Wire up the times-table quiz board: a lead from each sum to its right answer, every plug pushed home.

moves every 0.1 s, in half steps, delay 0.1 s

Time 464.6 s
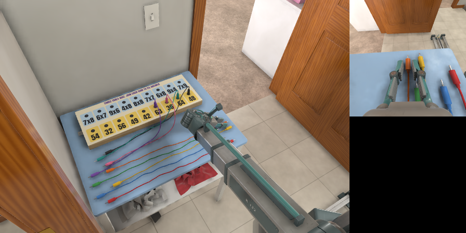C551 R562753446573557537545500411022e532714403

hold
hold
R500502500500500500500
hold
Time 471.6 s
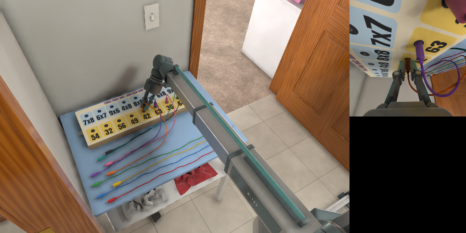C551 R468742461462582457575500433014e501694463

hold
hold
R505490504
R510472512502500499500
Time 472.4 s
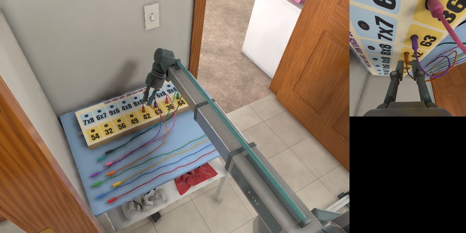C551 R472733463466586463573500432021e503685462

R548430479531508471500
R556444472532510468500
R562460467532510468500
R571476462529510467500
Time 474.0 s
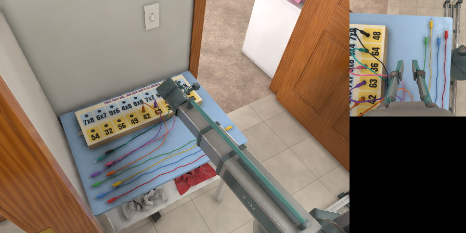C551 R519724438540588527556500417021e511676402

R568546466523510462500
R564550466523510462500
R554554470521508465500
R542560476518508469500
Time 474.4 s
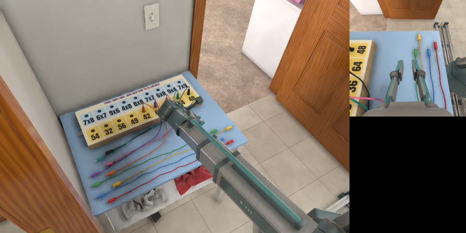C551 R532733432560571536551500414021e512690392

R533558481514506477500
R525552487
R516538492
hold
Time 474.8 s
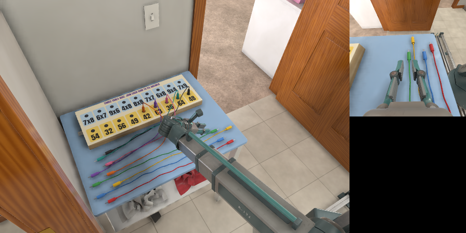C551 R539743428572557539548500412021e513705387

hold
R500502500
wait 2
R515506509
R529514519
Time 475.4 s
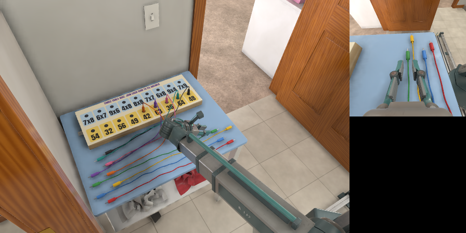C551 R539745428572558539548500412021e513708387

R543526527
R547532529
R538530523
R524524515
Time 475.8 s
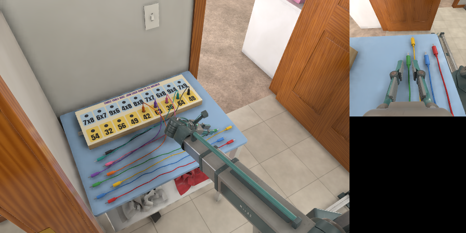C551 R546749432572558539548500412021e519711390

R510518508
R504514502
hold
hold
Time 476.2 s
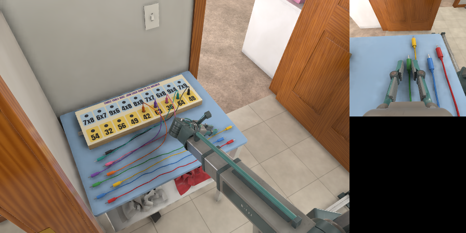C551 R549752434572558539548500412021e521714392

R500504500500500500479
hold
hold
hold
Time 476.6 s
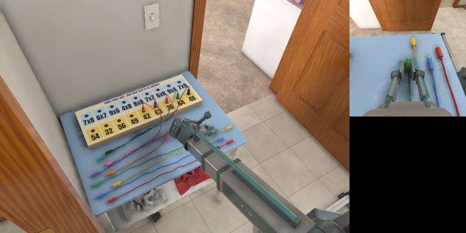C551 R549753434572557539548500412014e521714392

hold
hold
hold
hold
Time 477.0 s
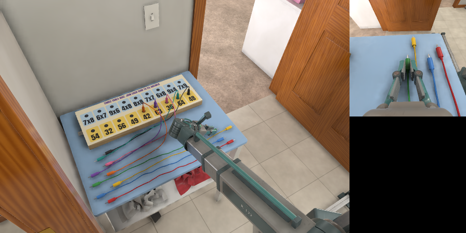C551 R549753434572557539548500412011e521714392

R500480500498500501500
R497454502494498506500
R482420505489496516500
R467398507485494529500
R452386510481492533500
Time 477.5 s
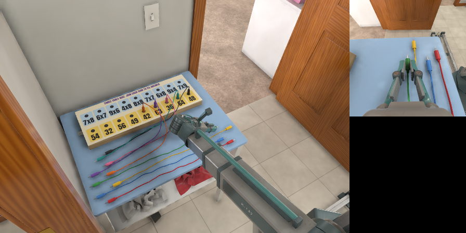C551 R548746434569561538549499413011e522707392

R445384511478490536500
R438390514476490537500
R427400516477490538500
R410420519476490537500
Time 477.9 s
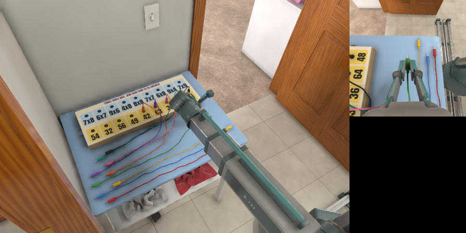C551 R538726436552579532553499415011e522681397

R396438519474490538500
R385454521473490536500
R382462523473490536500
R377468524473490536500
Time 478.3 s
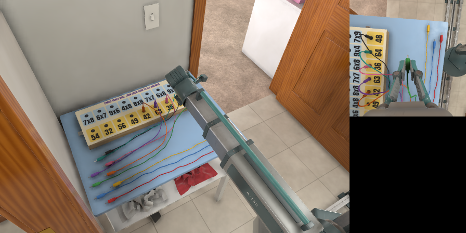C551 R521714440531593522558500419011e517664406

R376474525473490536500
R375484523472490534500
R375494523470490535500
R373500524469490534500
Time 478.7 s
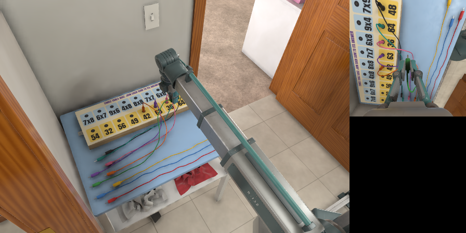C551 R499709444509599507563500423011e507656419

R373504524469492534500
R371506525471492533500
R373510524469492534500
R381522521469490534500
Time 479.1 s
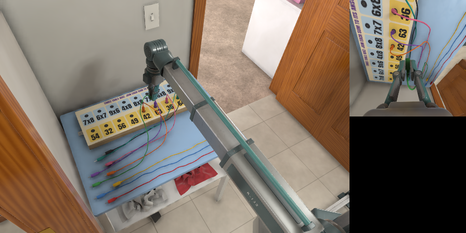C551 R480709448491599491567499426011e497656434

R391538519468490532500
R417568515468490532500
R444592512469492529500
R471606507476494525500
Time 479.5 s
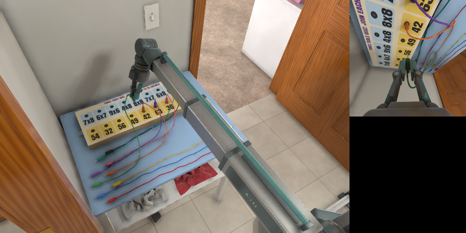C551 R459713452474592472572499430011e487665448

R488602503483496518500
R498582501
R500560500495498503500
R502534499
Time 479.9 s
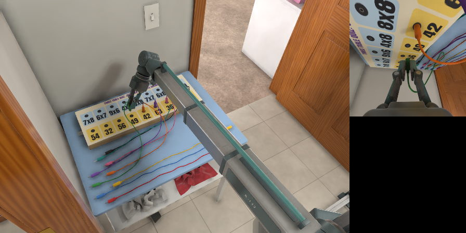C551 R454731453462583458574500433011e488685456

R500516500500500500500
hold
hold
hold
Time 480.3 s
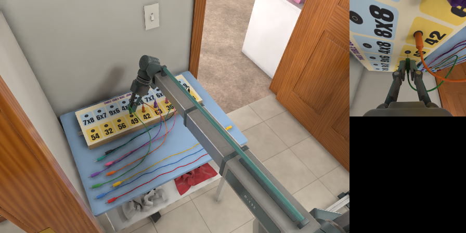C551 R454737453462582457575500434011e488689456

hold
hold
hold
hold
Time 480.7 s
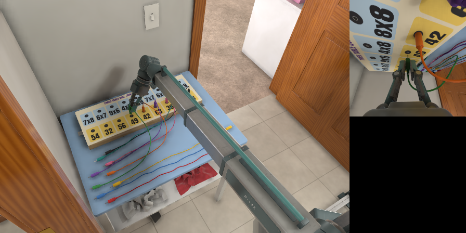C551 R454737453462582457575500433011e488689456

hold
hold
hold
hold
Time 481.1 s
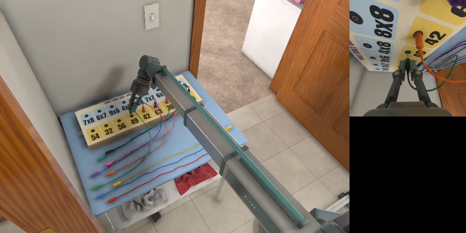C551 R454737453462582457575500433011e488689456

hold
hold
hold
hold
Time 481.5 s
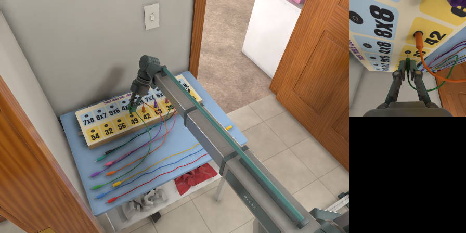C551 R454737453462582457575500433011e488689456

R503502501
R503504501
R503506501
R502508499
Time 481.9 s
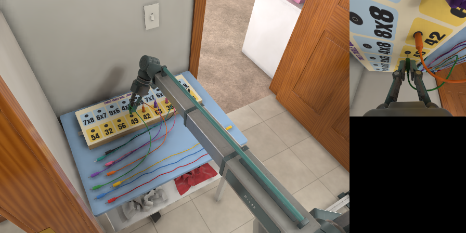C551 R454737453462582457575500433011e489689456

R500512500
R500514500
R500518500
R500524500
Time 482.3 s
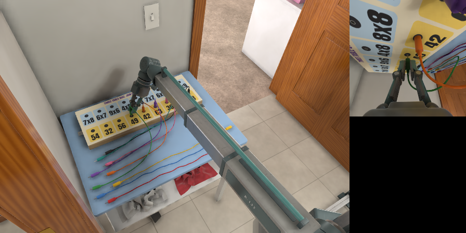C551 R454739453462582457575500433011e489691456

R500526500
R500528500
R500528500
R500530500
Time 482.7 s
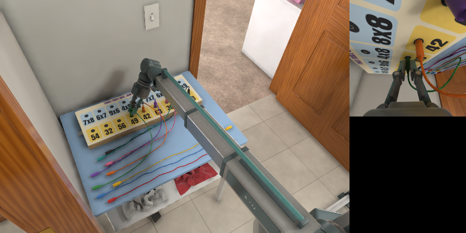C551 R454741453461581457575501433011e489693456

R500524500
hold
R499512498
R499502498
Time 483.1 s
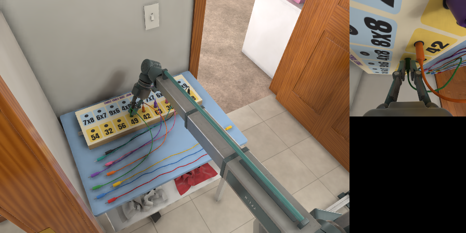C551 R454742453460581457575501433011e489695457

R499500498
R499498498
hold
hold
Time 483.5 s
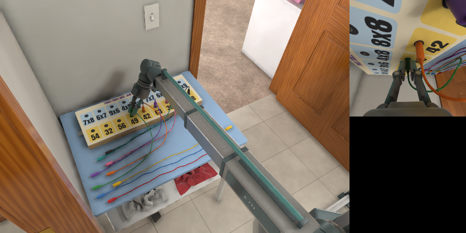C551 R454742453461582457575500433011e489694456

hold
R500498500500500500510
hold
hold
hold
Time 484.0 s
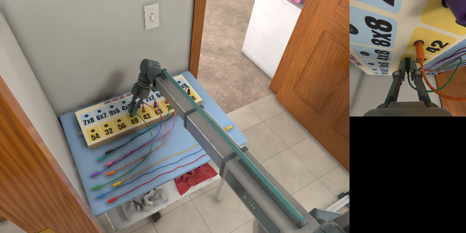C551 R454742453462582457575500433014e489693456

R503498501
R507482507
R517462515502500496500
R535436513511504488500
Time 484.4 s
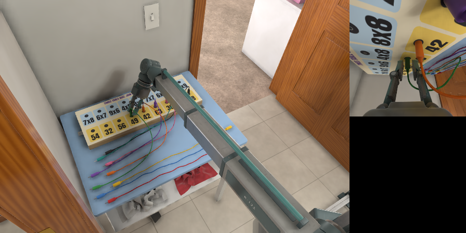C551 R454741453462582457575500433021e489693456

R552418507522506479500
R567414493529508475500
R575420488531508471500
R585440481531508471500
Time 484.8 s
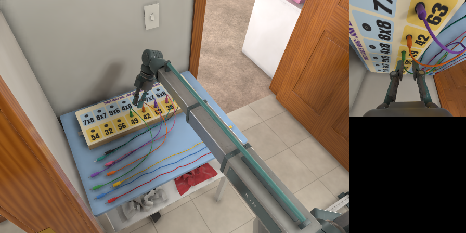C551 R462728455469589467573500431021e493678452

R593456479530508469500
R601476476530508469500
R605488476531508466500
R608496476531508466500
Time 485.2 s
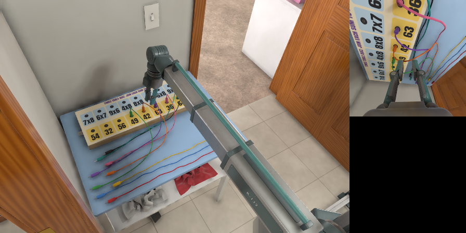C551 R478719451485598486569500428021e500666438

R610498475529508467500
R610498475529508467500
R610500475529508467500
R608506476528508466500
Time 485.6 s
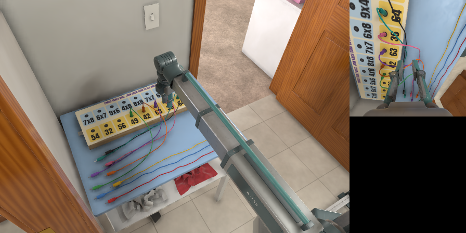C551 R498718447505600504565500424021e508664423

R608512476528510466500
R605522476527510464500
R603532475527508464500
R601538476527508464500
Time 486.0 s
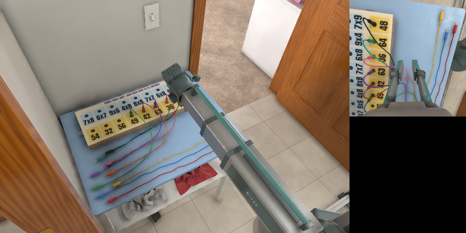C551 R517720442526594520561500421021e515669410

R602540478527508464500
R602542478526508462500
R601544476524508463500
R596548476524510463500
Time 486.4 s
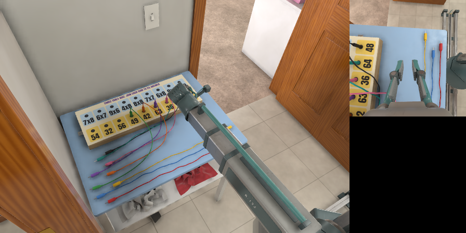C551 R535727438547582533557500418021e521681398

R590552478524510463500
R576558482522508467500
R560562486516506473500
R543556489511504484500
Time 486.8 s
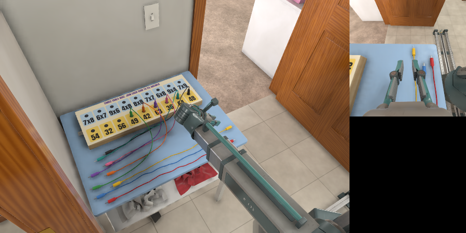C551 R551736434565564540552500415021e527697390

R529546493
R517528496
hold
hold
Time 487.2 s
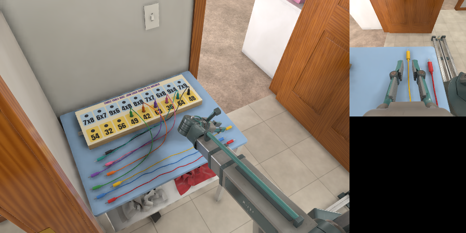C551 R558745433571557542551500414021e530707388

hold
hold
R515506509
R531514518
R543526527
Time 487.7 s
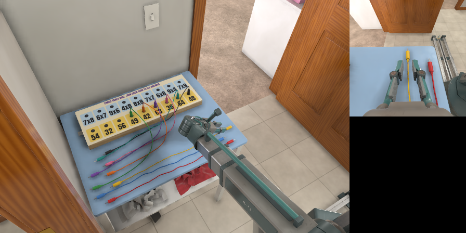C551 R558745433570557542551500414021e531707388

R547532529500502500500
R538530523
R526524514
R512518507
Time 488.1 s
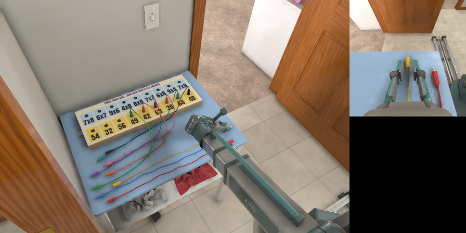C551 R566750438571558541550500413021e537712393

R504514502
R501508502
hold
hold
